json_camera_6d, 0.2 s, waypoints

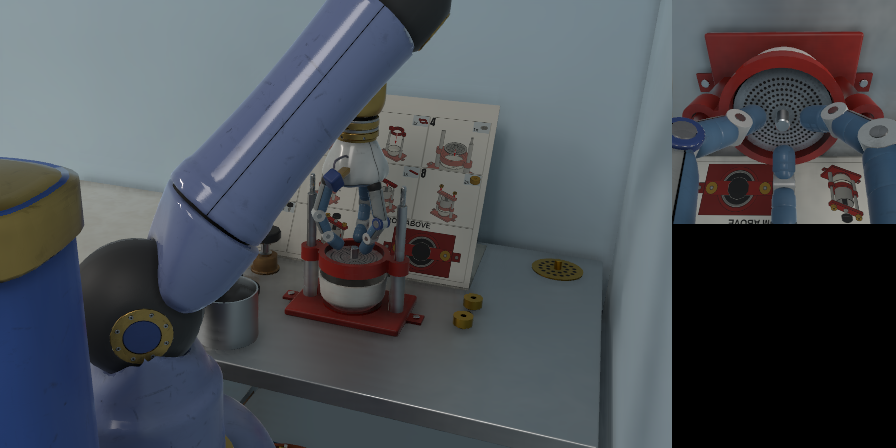R 26 21 1032, -1 93 37, -64 -29 71, 29, tips 0 -23 146, 19 11 146, -19 11 146. Base. Camera 510, 3 -93 -37
{"arm": {"position": [0.026, 0.021, 1.032], "rotation": [-0.765, 0.226, -0.603, -0.643, -0.290, 0.709], "gripper": 0.029, "thumb": [0.000, -0.023, 0.146], "index": [0.019, 0.011, 0.146], "middle": [-0.019, 0.011, 0.146]}, "base": [0.000, 0.000, 0.000]}

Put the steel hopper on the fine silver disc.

{"arm": {"position": [0.016, 0.015, 1.016], "rotation": [-0.765, 0.225, -0.604, -0.644, -0.289, 0.708], "gripper": 0.059, "thumb": [0.000, -0.040, 0.146], "index": [0.035, 0.020, 0.146], "middle": [-0.034, 0.020, 0.146]}, "base": [0.000, 0.000, 0.000]}
